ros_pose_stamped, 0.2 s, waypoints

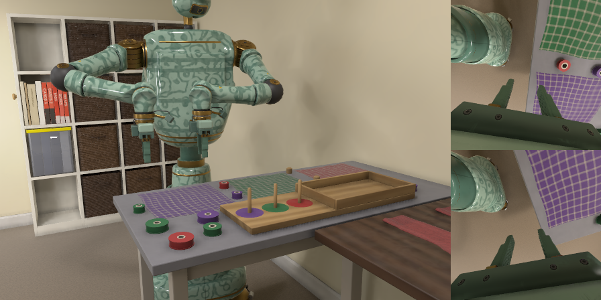R 377 -230 887, 0 -1 -100, 100 -1 0, 49. L 375 -32 888, -1 -1 -100, 100 0 -1, 49. Base. Camera 1646 -333 1155, -94 28 -20, 29 96 -2
right_pose: {position: {x: 0.3775, y: -0.2302, z: 0.8869}, orientation: {x: 0.709, y: 0.705, z: -0.002, w: 0.004}}
right_gripper: {position: 0.0491}
left_pose: {position: {x: 0.3746, y: -0.0322, z: 0.8876}, orientation: {x: 0.706, y: 0.708, z: -0.007, w: 0.001}}
left_gripper: {position: 0.0491}
base: {forward: 0.0000, left: 0.0000, turn_left: 0.000}

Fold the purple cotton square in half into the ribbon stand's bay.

right_pose: {position: {x: 0.3777, y: -0.2299, z: 0.8873}, orientation: {x: 0.709, y: 0.705, z: -0.003, w: 0.004}}
left_pose: {position: {x: 0.3747, y: -0.0313, z: 0.8876}, orientation: {x: 0.706, y: 0.708, z: -0.009, w: 0.002}}
base: {forward: 0.0506, left: -0.0204, turn_left: 0.044}
